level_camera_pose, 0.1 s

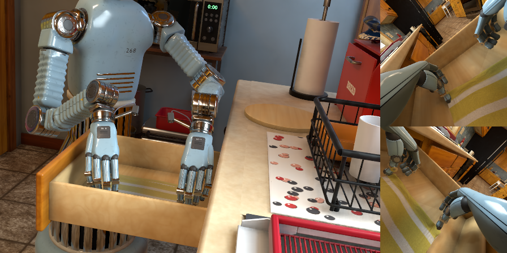R -149 534 1046, 5 99 16, 19 15 -97, 40, tips 16 61 127, 24 117 128, 7 118 128, -11 118 122, -28 120 106. L 51 534 1034, 2 99 16, 9 -16 98, 40, tips 16 -61 127, 25 -118 128, 6 -117 127, -11 -118 122, -27 -120 107. Camera 1302, 4 32 95, 99 -11 0
R463634512505599516519515403040t500500500i500500500m500500500r500500500l500500500 L513634508502599516509484598040t500500500i500500500m500500500r500500500l500500500

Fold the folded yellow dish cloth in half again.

R465630511504599516534514407040i501501500l500501500 L511630514500599515499485599040
